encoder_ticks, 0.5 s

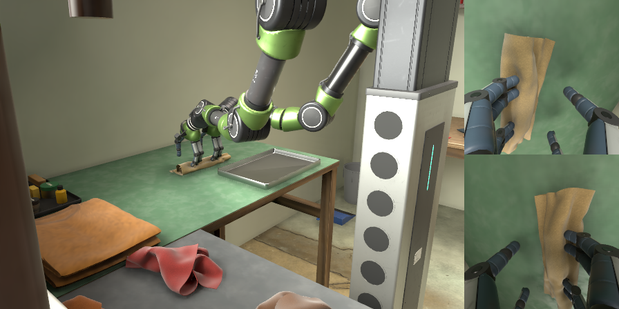R joints -14 22 73 -18 -42 -158, 714 -102 41, 26 0 -97, -97 2 -26, 70, tips 0 -44 145, 12 43 147, -12 43 146. L joints -23 28 63 -32 -44 -138, 717 7 44, 26 0 -97, 96 8 25, 70, tips 0 44 145, 12 -43 147, -12 -44 147. Torso joints 602. Base. Camera -468 974 534, 66 -69 -30, -72 -69 -1
1894,2298,2874,1840,1575,255,70,0,-44,145,12,43,147,-12,43,146,1783,2370,2767,1685,1544,479,70,0,44,145,12,-43,147,-12,-44,147,602,0,0,2048

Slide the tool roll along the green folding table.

1896,2316,2845,1838,1587,258,70,0,-44,145,12,43,147,-12,42,147,1787,2390,2734,1680,1558,485,70,0,44,145,12,-43,147,-12,-43,147,602,0,0,2048
